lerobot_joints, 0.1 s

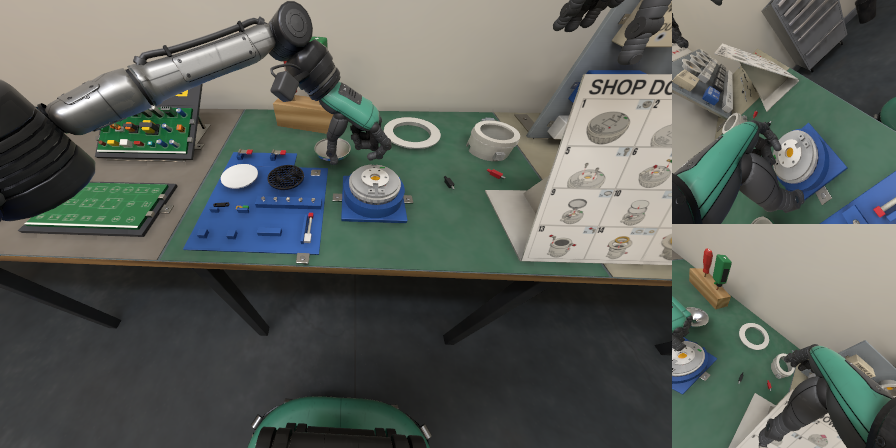R joints 143 64 -96 103 89 -85 39, 542 -274 1101, 1 0 -100, 100 0 1, 96, tips 15 -12 123, 21 106 124, 4 106 125, -13 107 122, -28 104 102. L joints 104 24 -85 71 117 -69 -53, 582 -15 892, 2 -2 -100, 10 99 -2, 40, tips 15 -4 124, 16 -75 108, 6 -44 75, -10 -40 66, -21 -40 59. Torso joints 152. Base. Head 3 37. Camera 192 4 1183, 62 4 -78, 4 -100 -1
{"right_j1.pos": 143.1, "right_j2.pos": 64.2, "right_j3.pos": -96.1, "right_j4.pos": 103.2, "right_j5.pos": 89.3, "right_j6.pos": -85.3, "right_j7.pos": 39.1, "right_grip.pos": 100, "right_thumb_x.pos": 15.0, "right_thumb_y.pos": -12.1, "right_thumb_z.pos": 123.1, "right_index_x.pos": 21.1, "right_index_y.pos": 105.7, "right_index_z.pos": 124.2, "right_middle_x.pos": 4.0, "right_middle_y.pos": 106.4, "right_middle_z.pos": 125.3, "right_ring_x.pos": -12.5, "right_ring_y.pos": 106.8, "right_ring_z.pos": 121.6, "right_little_x.pos": -28.2, "right_little_y.pos": 104.4, "right_little_z.pos": 102.2, "left_j1.pos": 103.9, "left_j2.pos": 23.8, "left_j3.pos": -84.8, "left_j4.pos": 71.2, "left_j5.pos": 116.7, "left_j6.pos": -69.1, "left_j7.pos": -53.0, "left_grip.pos": 42, "left_thumb_x.pos": 15.4, "left_thumb_y.pos": -4.4, "left_thumb_z.pos": 124.0, "left_index_x.pos": 16.2, "left_index_y.pos": -75.1, "left_index_z.pos": 107.8, "left_middle_x.pos": 6.2, "left_middle_y.pos": -43.6, "left_middle_z.pos": 74.6, "left_ring_x.pos": -9.8, "left_ring_y.pos": -39.9, "left_ring_z.pos": 66.5, "left_little_x.pos": -21.1, "left_little_y.pos": -39.6, "left_little_z.pos": 59.3, "t1.pos": 152.2, "forward.pos": 0.0, "left.pos": 0.0, "turn_left.pos": 0.0, "pan.pos": 2.6, "tilt.pos": 37.4}

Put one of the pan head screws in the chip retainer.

{"right_j1.pos": 143.1, "right_j2.pos": 64.1, "right_j3.pos": -96.1, "right_j4.pos": 103.3, "right_j5.pos": 89.3, "right_j6.pos": -85.3, "right_j7.pos": 39.2, "right_grip.pos": 100, "right_thumb_x.pos": 14.9, "right_thumb_y.pos": -12.0, "right_thumb_z.pos": 123.1, "right_index_x.pos": 21.1, "right_index_y.pos": 105.6, "right_index_z.pos": 124.2, "right_middle_x.pos": 3.9, "right_middle_y.pos": 106.3, "right_middle_z.pos": 125.3, "right_ring_x.pos": -12.6, "right_ring_y.pos": 106.7, "right_ring_z.pos": 121.6, "right_little_x.pos": -28.2, "right_little_y.pos": 104.3, "right_little_z.pos": 102.2, "left_j1.pos": 104.9, "left_j2.pos": 29.9, "left_j3.pos": -86.5, "left_j4.pos": 79.9, "left_j5.pos": 112.5, "left_j6.pos": -63.3, "left_j7.pos": -41.0, "left_grip.pos": 27, "left_thumb_x.pos": 15.4, "left_thumb_y.pos": -15.2, "left_thumb_z.pos": 108.2, "left_index_x.pos": 17.2, "left_index_y.pos": -64.5, "left_index_z.pos": 107.5, "left_middle_x.pos": 6.1, "left_middle_y.pos": -43.6, "left_middle_z.pos": 74.5, "left_ring_x.pos": -9.8, "left_ring_y.pos": -39.8, "left_ring_z.pos": 66.5, "left_little_x.pos": -21.7, "left_little_y.pos": -39.6, "left_little_z.pos": 58.6, "t1.pos": 152.2, "forward.pos": 0.0, "left.pos": -0.1, "turn_left.pos": 0.0, "pan.pos": 2.6, "tilt.pos": 37.2}
